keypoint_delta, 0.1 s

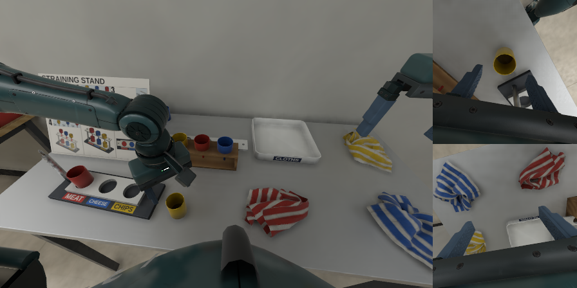R 333 183 232, 0 100 0, -100 0 10, 110. L -111 355 216, 0 100 0, -83 0 -56, 74. Base. Head 6 43. Camera 478, 0 68 73, 100 0 0

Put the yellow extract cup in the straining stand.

L500504500 B500500500
